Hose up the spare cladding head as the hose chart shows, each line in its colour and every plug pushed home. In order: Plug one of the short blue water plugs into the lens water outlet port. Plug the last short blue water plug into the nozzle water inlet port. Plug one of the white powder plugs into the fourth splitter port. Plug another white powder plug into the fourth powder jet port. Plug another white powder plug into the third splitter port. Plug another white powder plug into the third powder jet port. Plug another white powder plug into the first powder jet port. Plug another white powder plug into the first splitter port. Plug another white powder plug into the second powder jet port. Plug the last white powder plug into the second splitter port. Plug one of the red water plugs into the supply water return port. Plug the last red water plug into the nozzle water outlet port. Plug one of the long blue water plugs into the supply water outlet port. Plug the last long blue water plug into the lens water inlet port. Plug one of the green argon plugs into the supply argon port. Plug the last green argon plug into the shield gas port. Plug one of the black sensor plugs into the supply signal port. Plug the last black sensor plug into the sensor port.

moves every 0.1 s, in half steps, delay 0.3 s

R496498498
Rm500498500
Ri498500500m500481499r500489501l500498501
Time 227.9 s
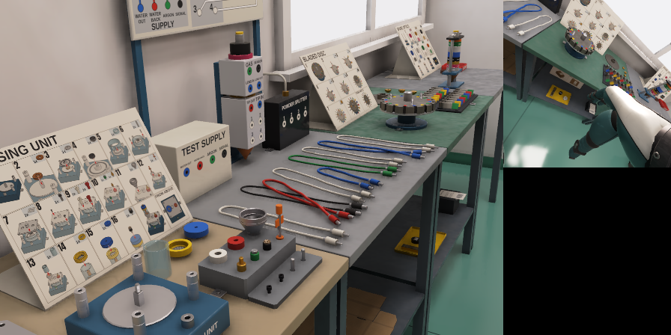C520 R744596683500600500426500567096t515488623i521606624m504606625r487607622l472604602e844541663

Ri496500500m500456485r500458494l502476507
Ri495500500m502445462r502437467l506446496
Rm502460457r503450448l507440468
Ri498500500m502483470l505463455
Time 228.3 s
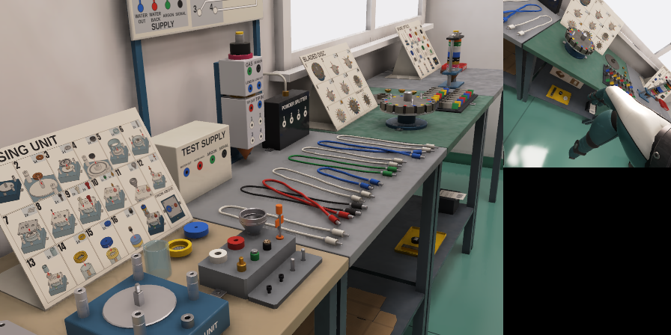C520 R745596683500600500426500567096t515488623i520606624m504593625r487599622l472602603e844542663

Rl501489465
Rm500499494l500500486
Rt500501500i500499500m500500495r500501495l500501494
Rt500512501i500489501
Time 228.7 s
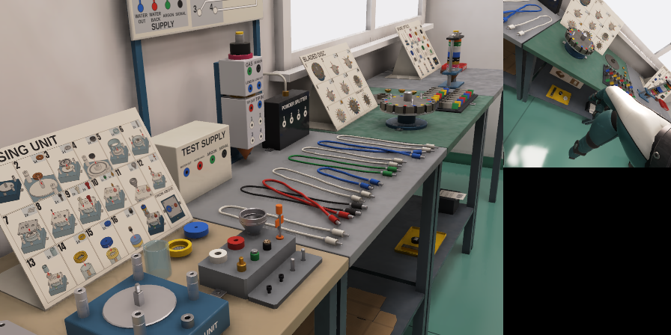C520 R744595683500600500426500567071t515488623i516605624m506544580r490539572l479538570e844542663

Rt500514501i500491501
Rt500508501i500492501
R494496499
Rt500508501i500490501m500500499r500500499l500500499
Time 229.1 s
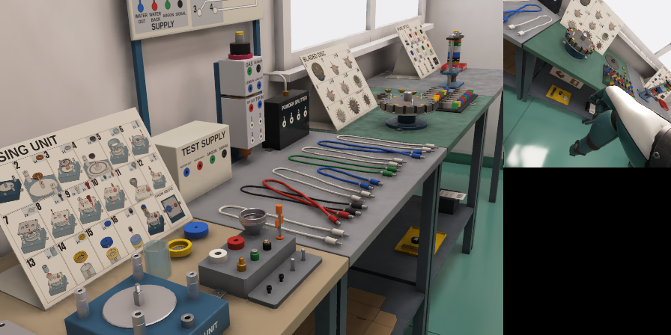C520 R744595683500600500426500567061t515495624i515598625m506543574r490540567l479539560e844542663

Rt500501500i499500500m501500500l501500500
Rt500510500i500490500m500500499r500500499l500500499
Rt500498500i500501500m500500501r500500501l500500501
Rt500508500i500491500m500500499r500500499l500500499
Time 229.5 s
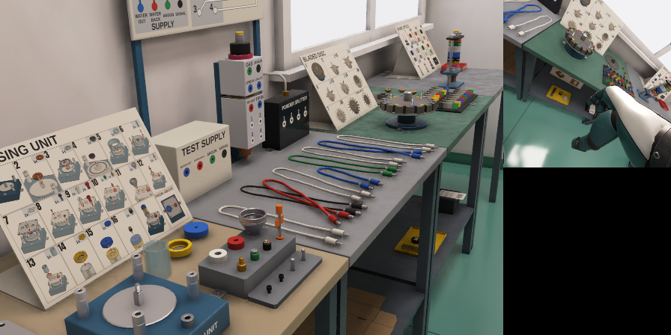C520 R744595683500600500426500567048t515504625i515589626m506543574r490540566l478539559e844541663

R493498497t500496499i500505499m500500501r500500501l500500501
Rt500496499
hold
hold
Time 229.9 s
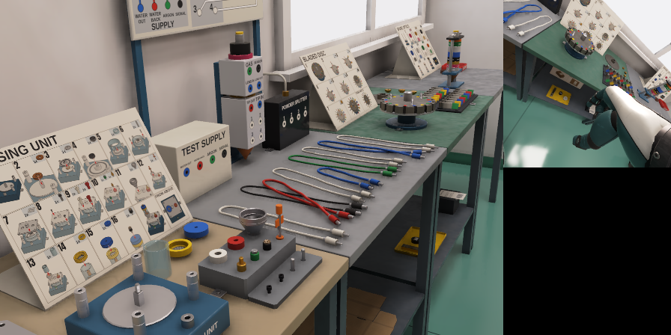C520 R744595683500600500426500568041t515508625i515584626m506543574r490540566l479539559e844541663

hold
B503503504
B509508511
B517514519
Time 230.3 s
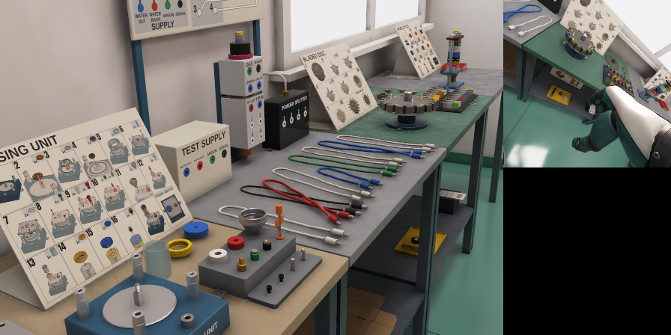C520 R744595683500600500426500567050t515502624i515591625m506543575r490540567l478539560e843537665

B523520527
B528525533
B534530540
B539535546
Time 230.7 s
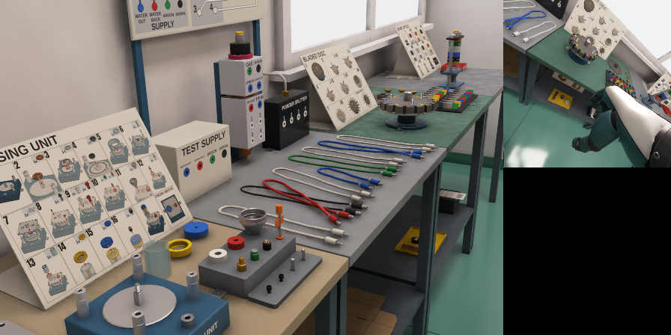C520 R733595682499600500423500564050t515502624i515591625m506543575r490540567l478539560e835537668

B542539551
B545542554
B548544557
R495498496 B549546560
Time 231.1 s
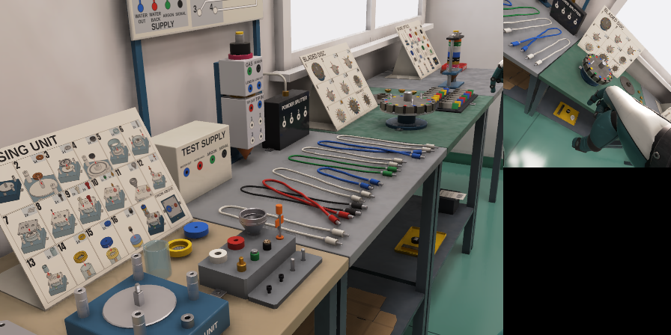C520 R698595677500600500416500554050t515502624i515591625m506543575r490540567l478539560e803537675

B550546561
B550546560
B548545558
B546543557
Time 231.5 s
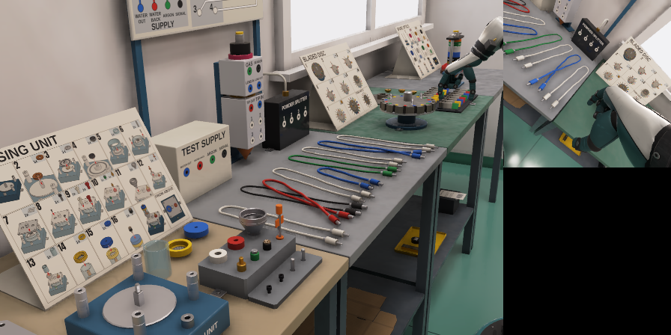C520 R650595663500600500408500539050t515502624i515591625m506543575r490540567l478539560e756537679

B543540553
B540537548
B536532543
B531527537
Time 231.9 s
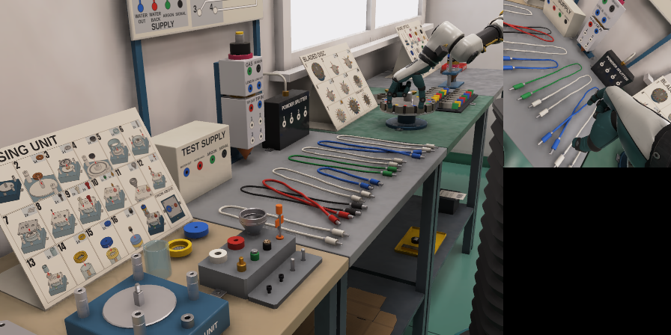C520 R606595641500600500402500522050t515502624i515591625m506543575r490540567l478539560e707538675

B526523530
B519517523
B513511515
B506505507
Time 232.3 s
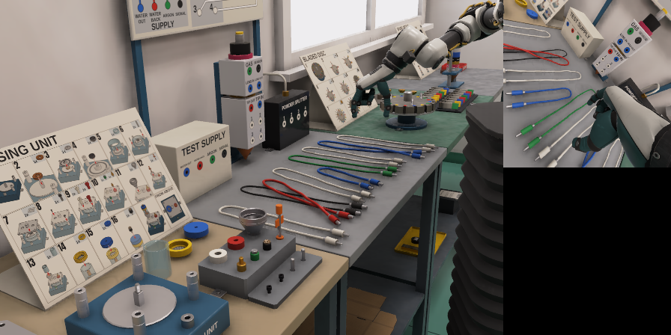C520 R578595620500600500400500509050t515502624i515591625m506543575r490540567l478539560e672538666

hold
hold
hold
hold
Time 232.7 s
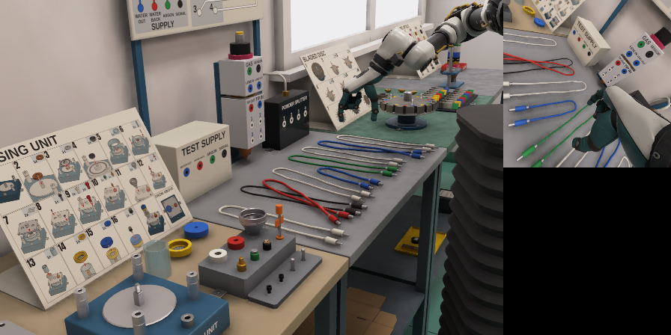C520 R570595613500600500400500506050t515502624i515591625m506543575r490540567l478539560e659539662

hold
hold
hold
hold
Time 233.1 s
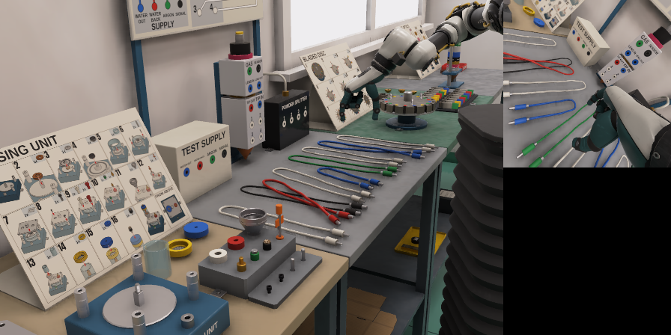C520 R571595614500600500400500506050t515502624i515591625m506543575r490540567l478539560e659538662

hold
R499500498
R499504503499498496500
R500508507499498491500
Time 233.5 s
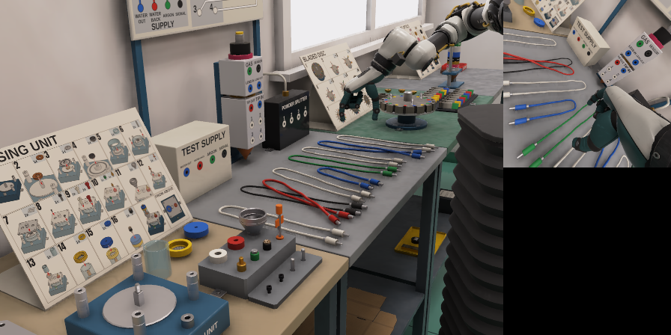C520 R571595614500600500400500506050t515502624i515591625m506543575r490540567l478539560e659538662

R502514511499496488500
R504518509498492487500e511548488
R505520504492486484500e509570482
R506524494488482482500e506572477
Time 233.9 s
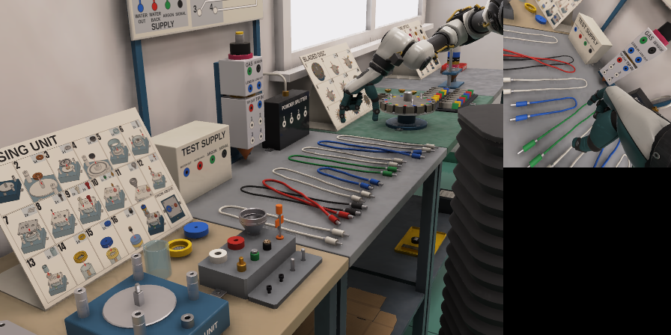C520 R571597615504600499400504504050t515502624i515591625m506543575r490540567l478539560e660541661

R505522479484474484500e498568475
R505520465479468487500e491568472
R502510453476462490500e484564470
R500504442472458495500e478562467
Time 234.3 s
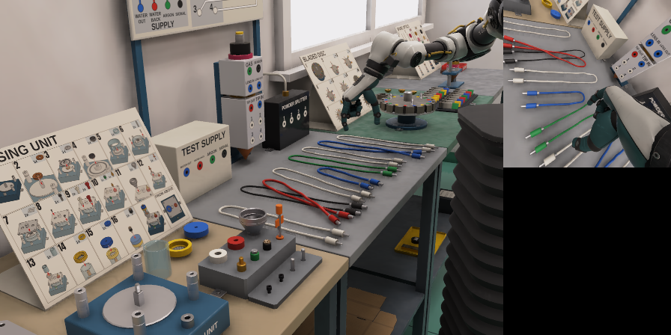C520 R573602616517598494402516492050t515502624i515591625m506543575r490540567l478539560e662553658

R498496439471458500500
R496488440472458505500
R497486445476462507500
R497484452478468507500
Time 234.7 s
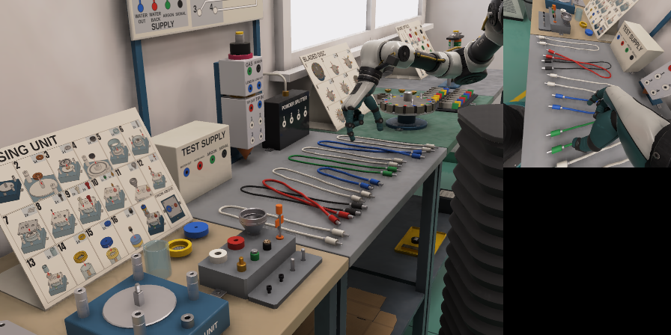C520 R574604605527595481410517460050t515502624i515591625m506543575r490540567l478539560e658569651

R496484462483474507500
R498488475489484505500
R498494487495494503500
hold
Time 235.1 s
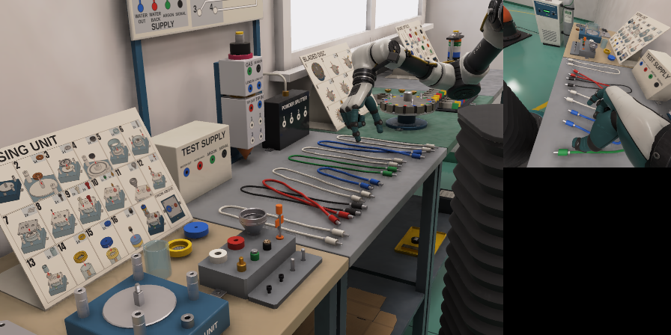C520 R574601594528592472424504435050t515502624i515591625m506543575r490540567l478539560e652578644

hold
R502496499500500500500
hold
R499502498
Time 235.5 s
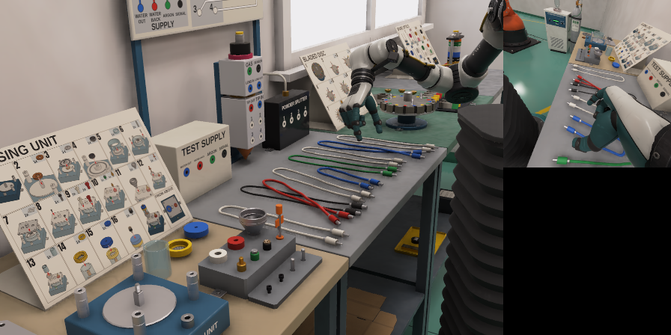C520 R573601591528591470427500432050t515502624i515591625m506543575r490540567l478539560e650580642

R495520503
R494540506
R500560500
R506572491
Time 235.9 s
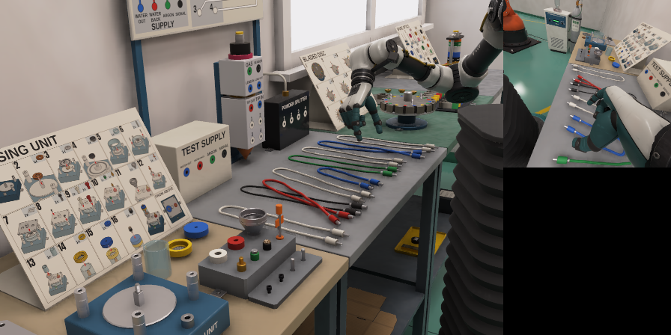C520 R573601592528591470427500432050t515502624i515591625m506543575r490540567l478539560e651580642

R510568486
R512558485
R509540489
R507524493
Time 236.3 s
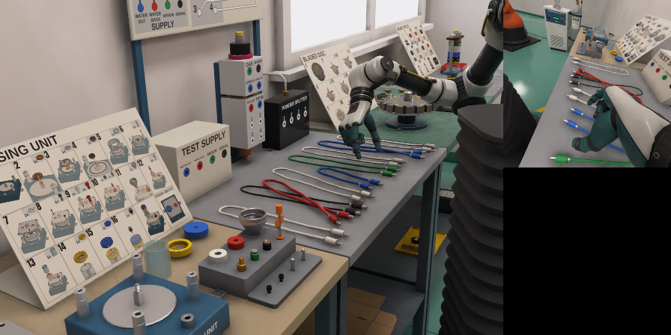C520 R574615591528591470427500432050t515502624i515591625m506543575r490540567l478539560e653588634

R504510495
hold
hold
hold
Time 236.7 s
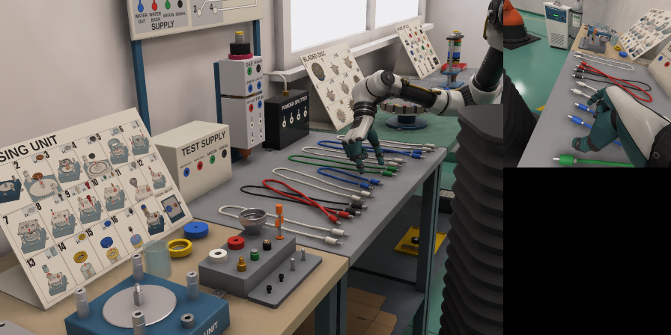C520 R575623590528591470427500432050t515502624i515591625m506543575r490540567l478539560e656593627

hold
hold
R500496500
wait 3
R503500498506498494500
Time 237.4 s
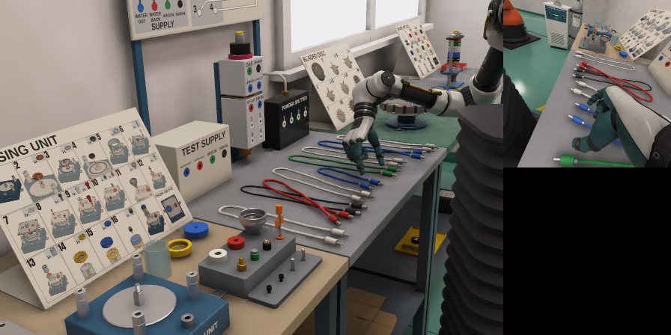C520 R575624590528591470427500432050t515502624i515591625m506543575r490540567l478539560e657593627

R508500497511496488500
R508502497515496483500
R508502497515496483500
R508502497514496486500
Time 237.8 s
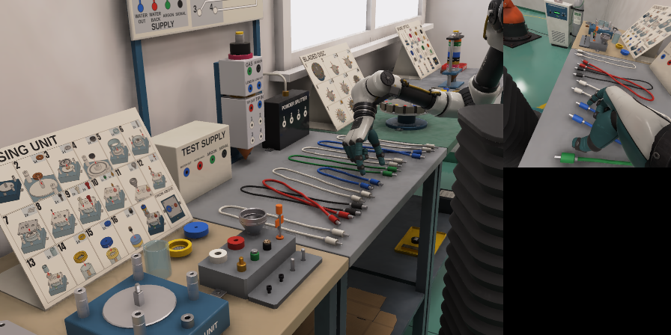C520 R576624590531591473428504431050t515502624i515591625m506543575r490540567l478539560e656594626

R506504498511498488500
R504510499507498493500
R503514498
hold
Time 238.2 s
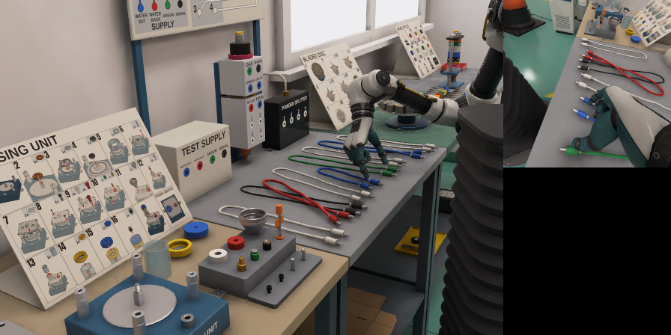C520 R578625590542589483431519430050t515502624i515591625m506543575r490540567l478539560e650599617

R501500497
hold
hold
hold
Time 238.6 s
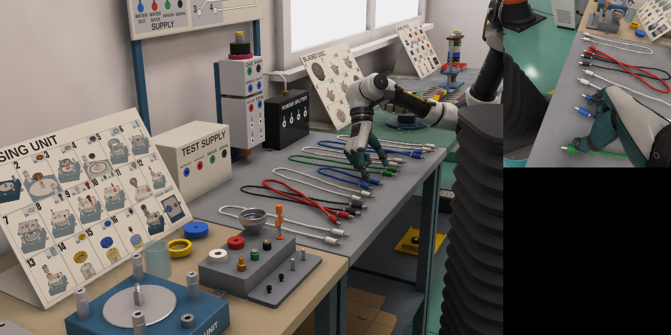C520 R579627590544589485432522430050t515502624i515591625m506543575r490540567l478539560e649601613

R501500497
R501504497
R502504499
R500502500
R500502500
R501502497
R501502497
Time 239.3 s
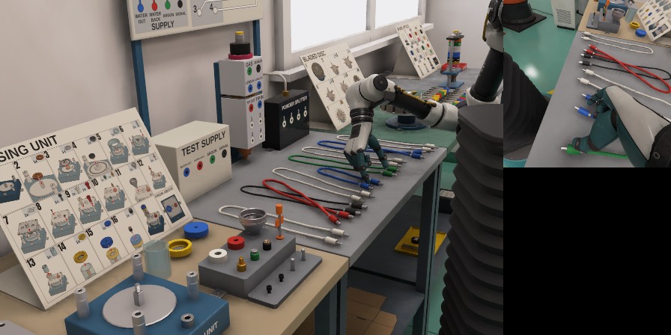C520 R579628590544589485432522430050t515502624i515591625m506543575r490540567l478539560e649601612

R501502497
R501502497
R501502497
R499502498
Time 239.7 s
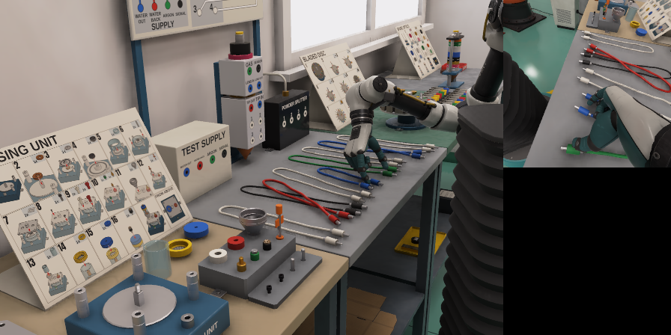C520 R579629590544589485432522430050t515502624i515591625m506543575r490540567l478539560e649601612

R501498497
R502496499i499501500
hold
hold
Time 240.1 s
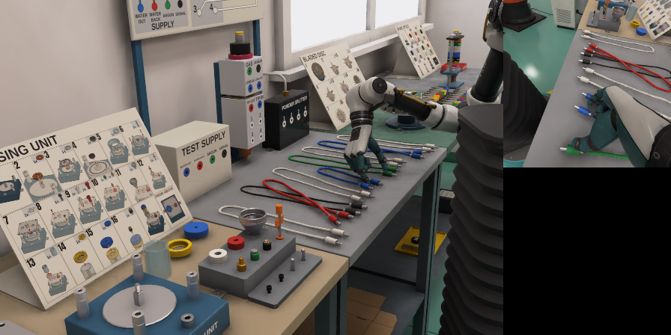C520 R579630590544589485432522430050t515502624i516590625m506543575r490540567l478539560e649601611

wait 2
R499494498
R498492497500502500500
R498492497
R496496493
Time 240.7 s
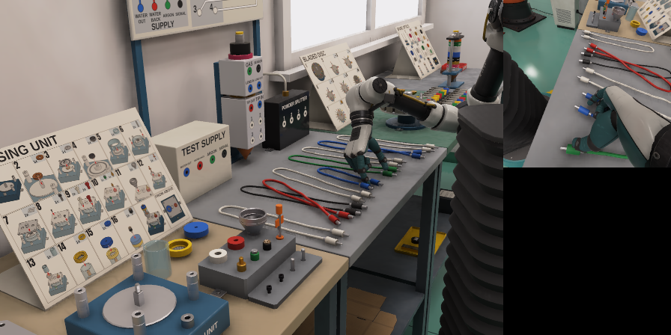C520 R579630590544589485432522430050t515502624i515591625m506543575r490540567l478539560e649601612

R483498482
R474500472
R484498480
R496496493
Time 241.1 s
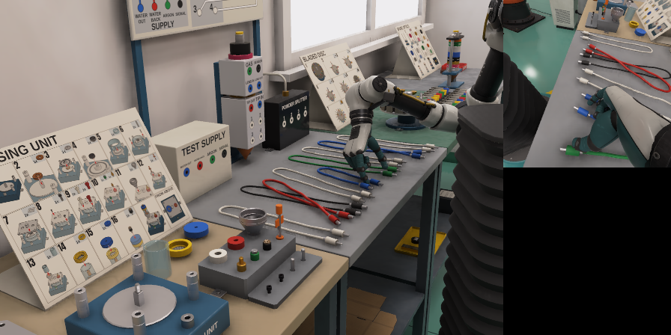C520 R578629590544589485431522431050t515502624i515591625m506543575r490540567l478539560e649601611

R503494501
R503496501
hold
hold
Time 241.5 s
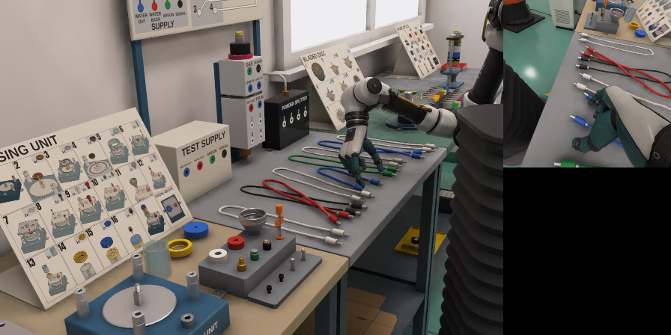C520 R575629586544589485431522431050t515502624i515591625m506543575r490540567l478539560e644603605

Rt500502499i500496497
Rt501509493i501487483
Rt501513484i501488483
Rt500510485i501491488
Rt500509490i501491497
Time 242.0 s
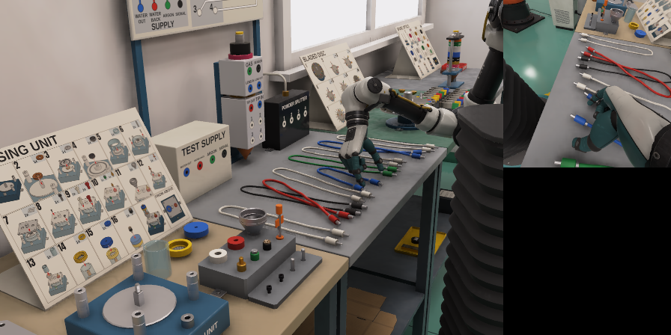C520 R575629587544589485431522431049t515503624i515590624m506543575r490540567l478539560e645603605

Rt501509496i501494499
Rt501507498i501495499
Rt500503499i500496500
hold
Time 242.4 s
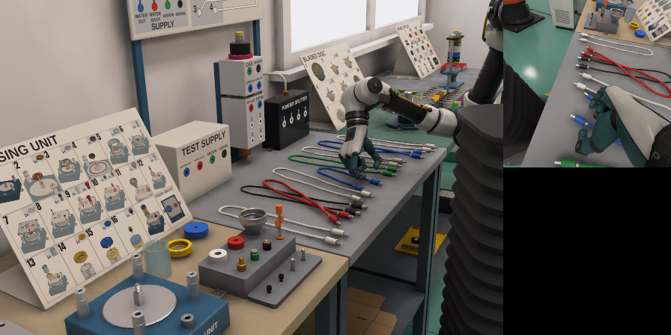C520 R575629587544589485431522431027t516517608i516574608m506543575r490540567l478539560e645603605

Ri500498500
Rt500503500i500499500
Rt501504500
Rt500501500i500498500r500500499l501500499
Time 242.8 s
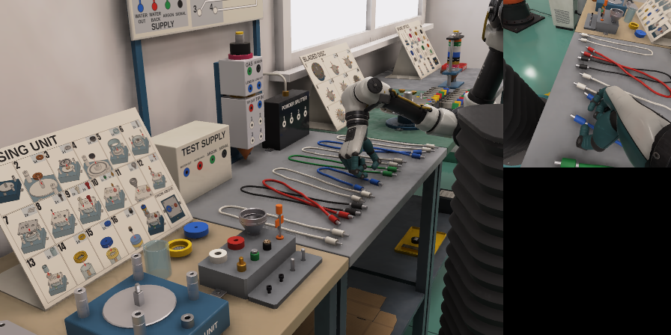C520 R575629587544589485431522431017t516523606i517567608m506543575r490540567l478539560e645603605

Rt501504499i501494498m500500498r500500498l501500498
R502500499497500502500t500501499i500498499m500500499r500500499l500500499
R507514500483504518500t501501500i500502500m500500501l500500501
R513528501472506533500t500499501m500500501r500500501l500500501
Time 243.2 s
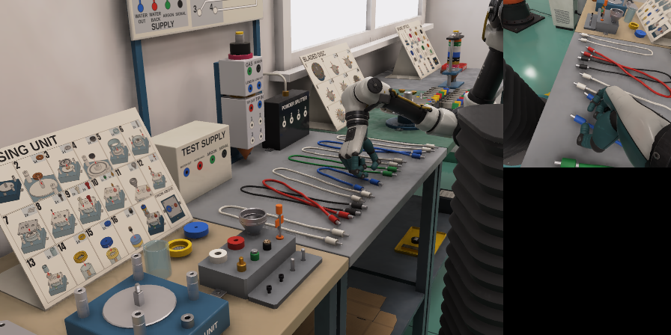C520 R575629587544589485431522431014t517526606i517566608m506543574r490540566l479539560e645603605

R514528500478506524500
R509520496
R503516491
R502514492
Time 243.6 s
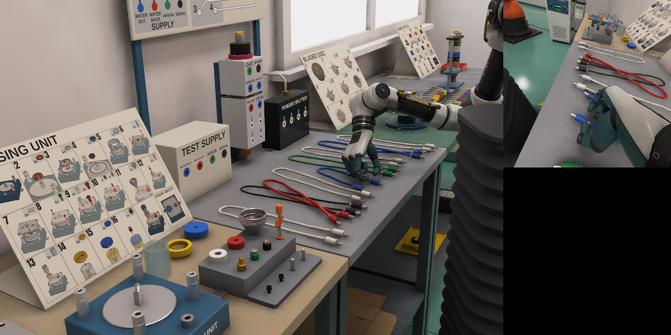C520 R576633587530591473428503431013t517527606i518567607m506543574r490540566l479539560e654600614

hold
hold
hold
R500498500t500505500i500496500
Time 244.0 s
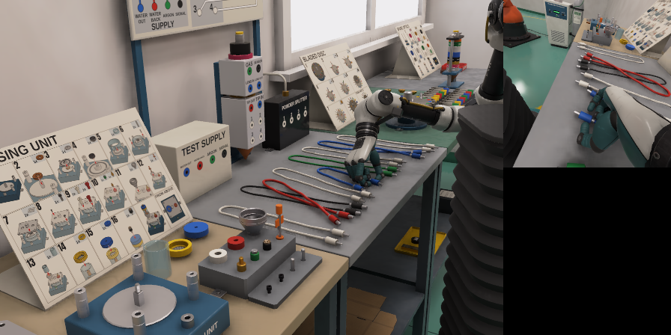C520 R577637585528591470427500432013t517527606i518567607m506543574r490540566l479539560e658600614

hold
Ri501495500
Ri501495500
hold
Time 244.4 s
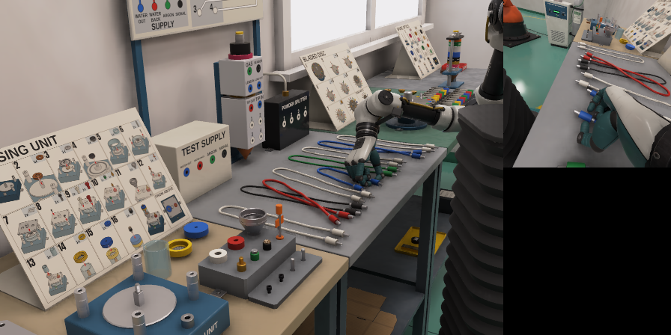C520 R577637586529591470427501432011t518529606i518566607m506543574r490540566l479539560e658600614

R499498498t500498500i500495500
Rt500502498i500496498r500500499
Rt501512494i502489493m500500497r500500498l500500498
Rt502521488i504483488r500500497
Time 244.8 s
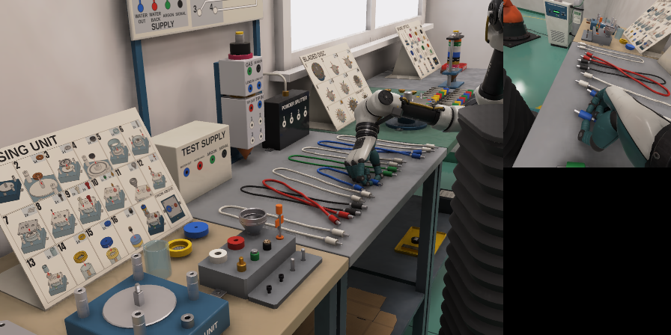C520 R577637586528591470427500432005t518532606i518560608m506543574r490540566l479539560e658600615

Rm500500497r500500497l501500497
Rt502516492i503485492m500500497r500500497
R501492497t501512495i502489495m500500497r500500497l501501497
R500472500t501509497i502490496m500500497r500500497
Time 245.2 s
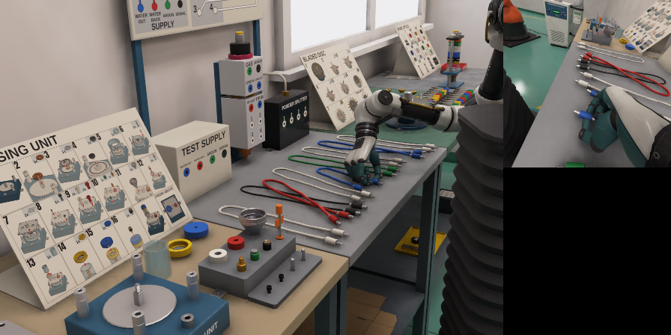C520 R576637586528591470427500432002t518534605i519558606m506543572r490540564l479539558e658600615

R501448504t501509496m500500497r500500497l500500498
R492428510503508498500m500500497r500500497l500500498
R482420519511518495500
R469430533517532493500t502511495i502489493m500500497r499501498l500501498
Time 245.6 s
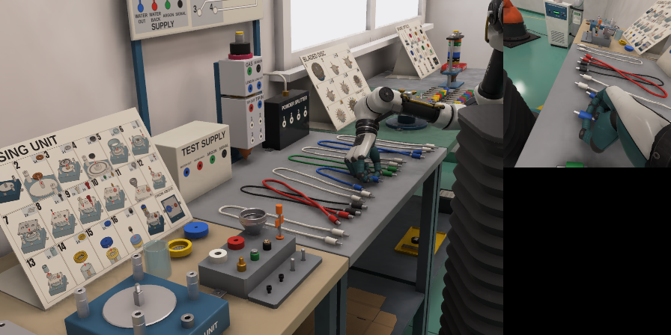C520 R577635586528591470427500432001t518535606i518558607m506543568r491540560l479540555e658600616

R461448546522542493500t502513493i502486491m500501498
R458458552520550494500t502512494i501487492m500501498
R458464552518554495500t502510495i500489494r500501499l500501499
R461466553517556496500t502513493i501487492m500501499r500502499
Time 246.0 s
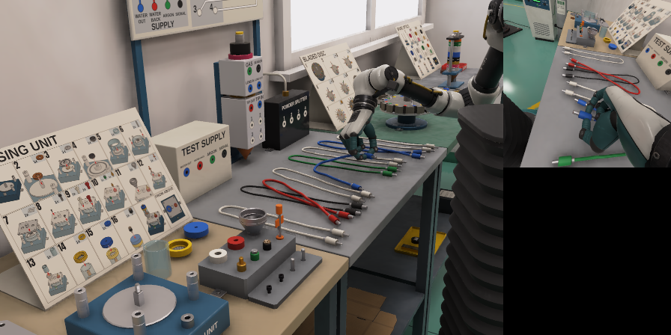C520 R572618592527593474416509446001t518535606i521558608m506543564r490540557l479540552e655595625

R464468553513558498500t503515491i502485490
R465470555512560499500t503518490i501483488
R467470556510562501500t504520488i501481487r500501500
R468470553507562503500t504521487i504480486
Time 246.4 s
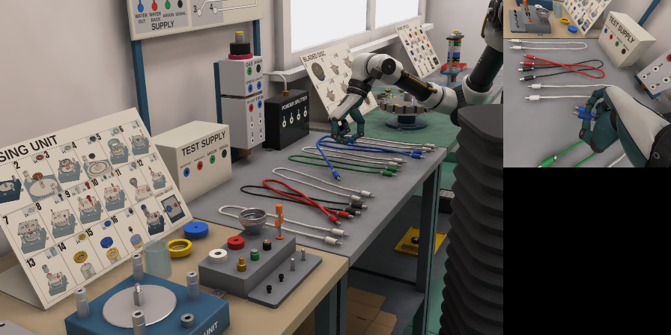C520 R562611605520595476402517486002t517535606i522558608m506545563r490542556l478542551e650593626

R471472551503558505500
R479480541503546505500
R486486526502532503500t502520488i504481487
R495492511501516502500t503520488
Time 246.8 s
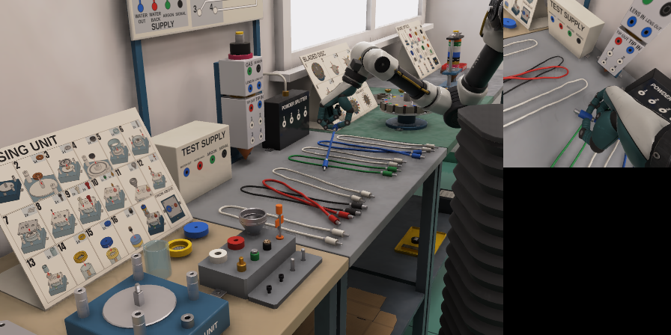C520 R555605615509596475405516527002t518535605i518558607m506545563r490543556l478542551e645594625

Rr500501499
Rt502515492i503484490m500500499l500501499
R501496497t501511495i502488493m500501498r499501498
Rt501509496i501490495m500500499
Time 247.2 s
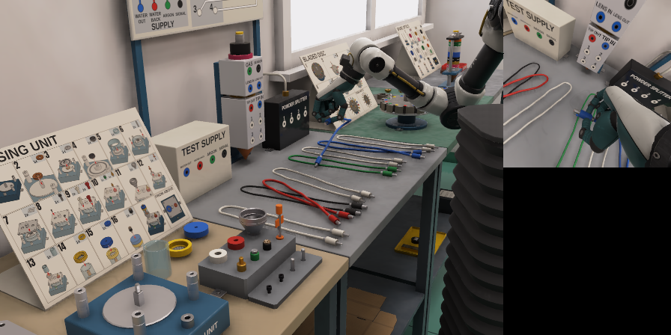C520 R552603622500597474414514550002t518535605i519558607m506545563r490543556l478542551e642594624

Rr499500500 B502505500
Ri502490494m500500501r500500501 B507515501
B512528502
B517539503
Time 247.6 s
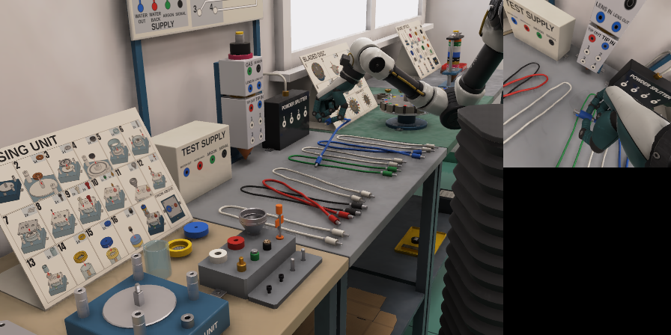C520 R552602622500597474415513550003t518534606i518558608m506546561r490544555l478543550e642594624

B521548503
B524554503
B524554503
B523551503
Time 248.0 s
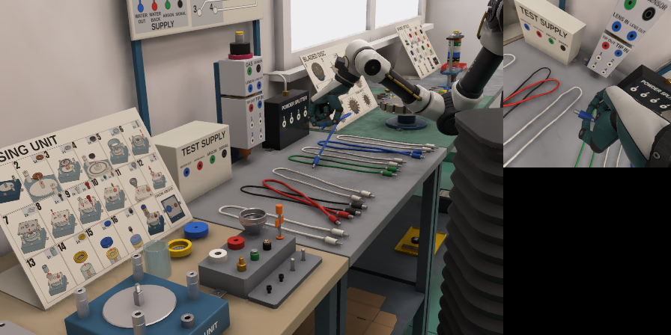C520 R547602611500597474414513550003t518534606i518558608m506546562r490544555l478543550e636595612

B520545503
B516536503
B511524502
B505512501
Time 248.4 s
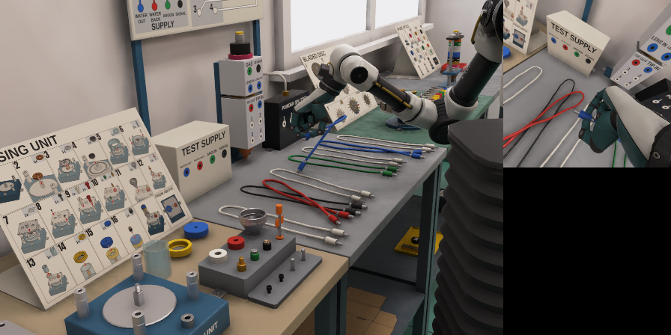C520 R532602584501597474414513549003t518534606i518558608m506546562r490544556l478543550e624594590

hold
hold
hold
hold
